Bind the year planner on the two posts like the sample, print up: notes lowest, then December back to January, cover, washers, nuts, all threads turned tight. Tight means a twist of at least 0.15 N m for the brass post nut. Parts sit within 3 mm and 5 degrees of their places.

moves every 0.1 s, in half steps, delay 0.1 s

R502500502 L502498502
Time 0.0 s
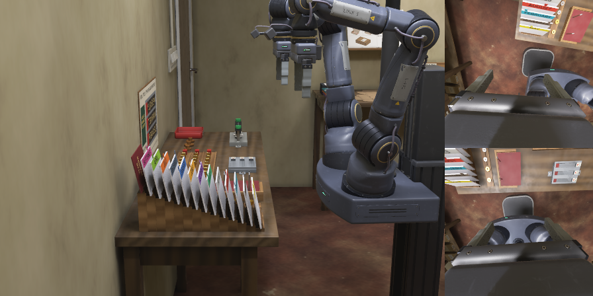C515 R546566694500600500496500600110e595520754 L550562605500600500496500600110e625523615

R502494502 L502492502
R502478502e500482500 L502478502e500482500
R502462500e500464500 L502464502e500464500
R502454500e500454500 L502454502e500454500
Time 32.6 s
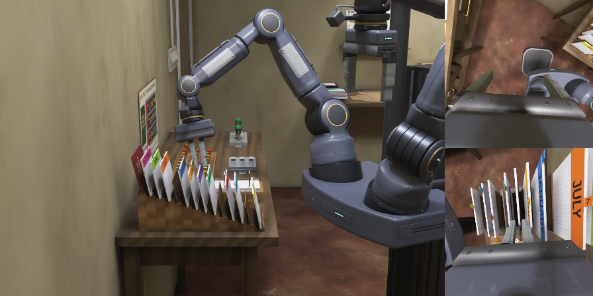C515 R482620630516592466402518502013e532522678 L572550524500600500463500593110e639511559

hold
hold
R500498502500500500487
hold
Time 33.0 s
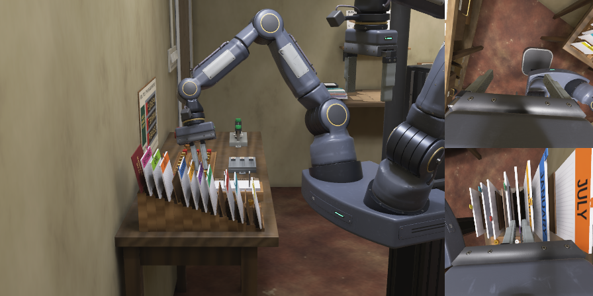C515 R483620629516592465402518502013e531522678 L572550524500600500463500593110e639511559

hold
hold
hold
hold
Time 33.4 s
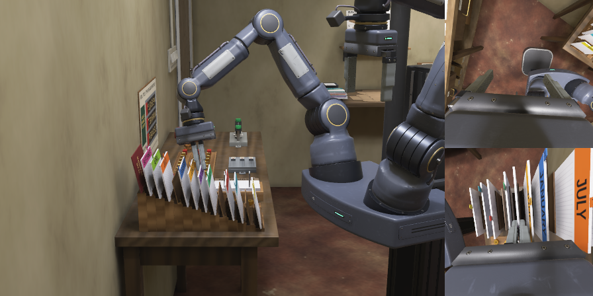C515 R483620629516592466402518502003e531522678 L572550524500600500463500593110e639511559

R502494502498500500500
R497474516492502501500
R493448533486504501500
R489420555472504500500
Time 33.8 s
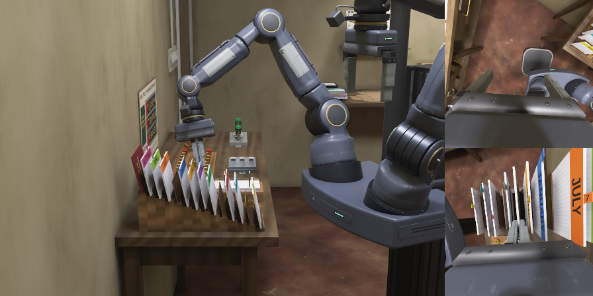C515 R482617632516591462402518502003e532521679 L572550524500600500463500593110e639511559

R488406571460506499500
R489404581454510498500
R495416579455514496500
R510452567463520487500
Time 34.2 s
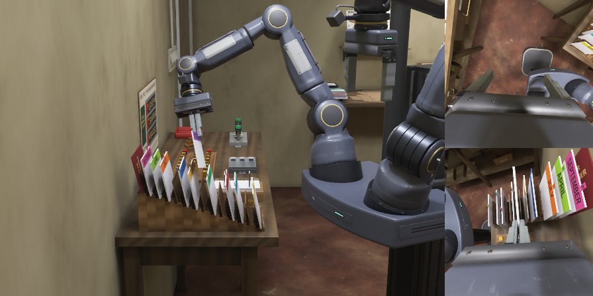C515 R479598647513576437402519503003e541519691 L572550524500600500463500593110e639511559

R529490558468526477500
R542518549473532470500
R550532546477534466500
R554540544479534462500
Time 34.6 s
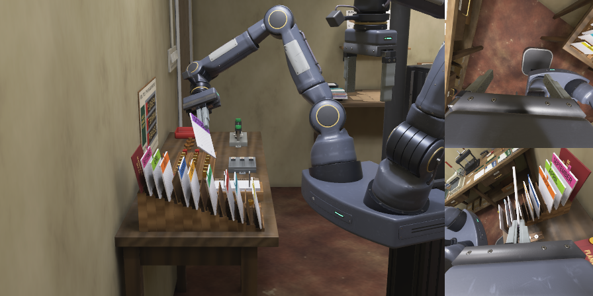C515 R485597659509558419409538517003e544519697 L572550524500600500463500593110e639511559

R552542546479536460500
R550540546479536462500e487512515
R548538546481534463500
R548538546479532464500
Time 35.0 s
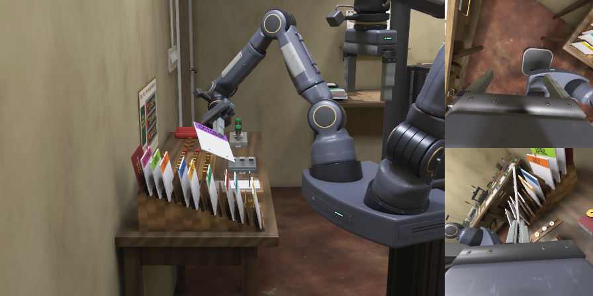C515 R496606669501543409431565530003e543521701 L572550524500600500463500593110e639511559

R548538546479534464500
R548540546479536462500
R548540548479534462500
R548540548479532464500
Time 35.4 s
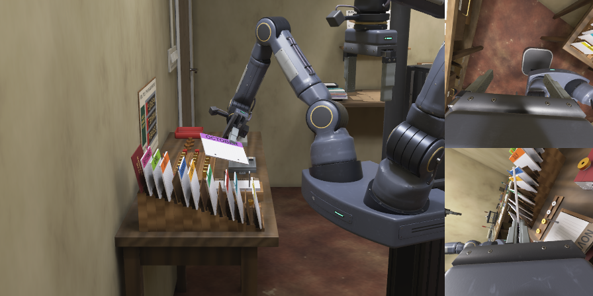C515 R506614679486529405461586533003e539527707 L572550524500600500463500593110e639511559

R546540546479534466500
R542538543481532467500
R537538539483528469500
R526536528488518479500
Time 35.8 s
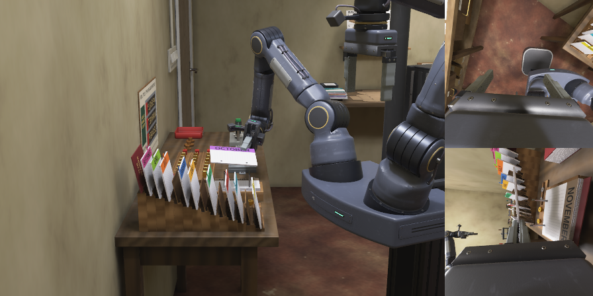C515 R515623689469521407492597525003e535536716 L572550524500600500463500593110e639511559

R513528513493508491500
R506516505498504496500
hold
R502500498
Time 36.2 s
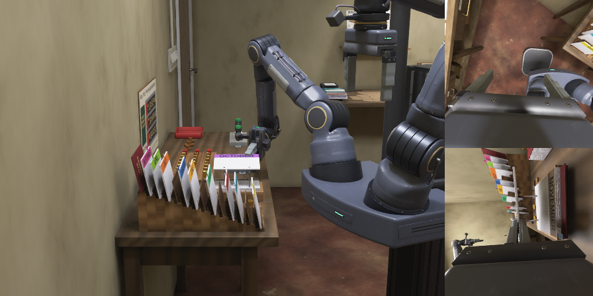C515 R518628692464519409501598520003e533543721 L572550524500600500463500593110e639511559

hold
hold
hold
R502502500
R502508500502500500500
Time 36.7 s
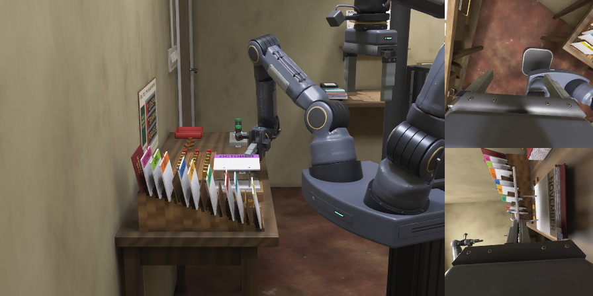C515 R518628692464519409501598521003e533543721 L572550524500600500463500593110e639511559

R502514500
R502516498
R502518500
R502518500
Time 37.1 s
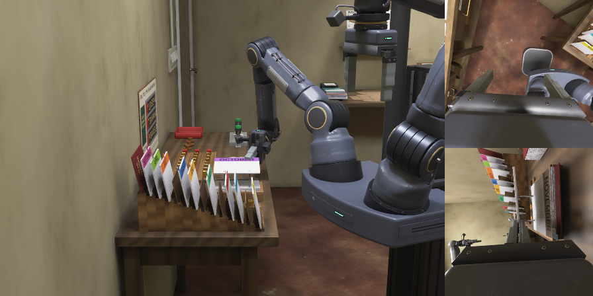C515 R518632692465520409501598521003e532545722 L572550524500600500463500593110e639511559

hold
hold
hold
R504518498
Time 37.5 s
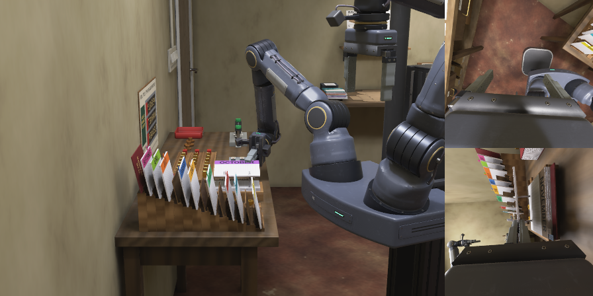C515 R518634692465520409501598522003e531547723 L572550524500600500463500593110e639511559

R506536498
R506542499
R506538499e483538509
R506524499
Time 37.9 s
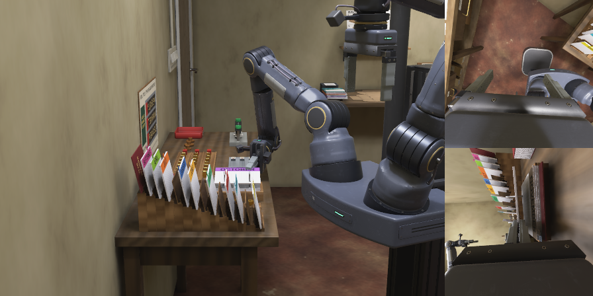C515 R518641692464520409501598521003e529553726 L572550524500600500463500593110e639511559

R504508500
R502502500
R500498500502498498510
R500498500
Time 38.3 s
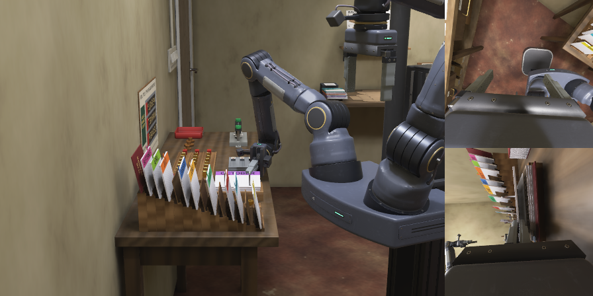C515 R518643692464520409501598521003e528556726 L572550524500600500463500593110e639511559

hold
hold
R500498504
R502492528
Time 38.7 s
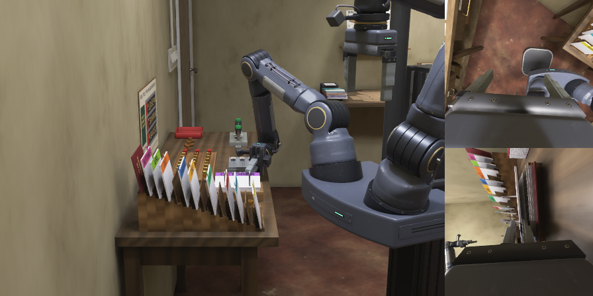C515 R518643692465521409501598521013e527556726 L572550524500600500463500593110e639511559

R502486552
R501482562500500502500
R494480553502496504500
R477470516511486511500
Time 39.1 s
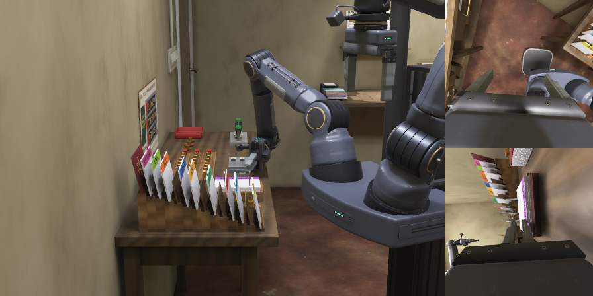C515 R518640702465521409501598522013e530556728 L572550524500600500463500593110e639511559

R458460479517476517500
R441450447522468522500
R434446429526464526500
R431446424528462528500
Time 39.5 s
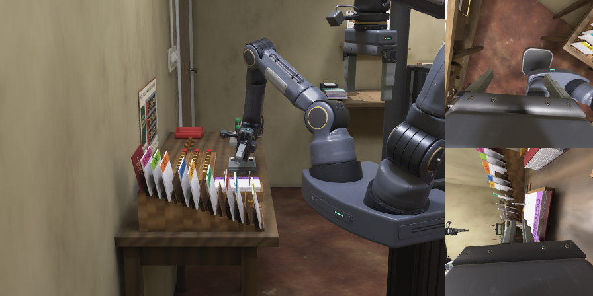C515 R508632697480530407483593533013e529546720 L572550524500600500463500593110e639511559

R429444424529462530500
R430446428528462528500
R430448430528462528500
R428450428528462528500
